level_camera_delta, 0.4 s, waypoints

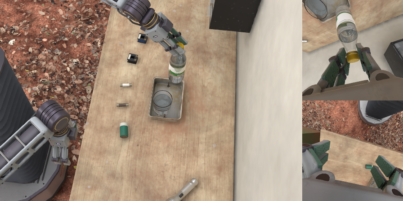R -277 1289 530, 0 100 0, 12 0 99, 112. L 109 1203 888, 65 74 -15, 23 0 97, 30. Camera 1528, 1 88 48, 100 -1 0

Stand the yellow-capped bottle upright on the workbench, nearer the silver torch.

R498500492500500500500 L496499492500500500494
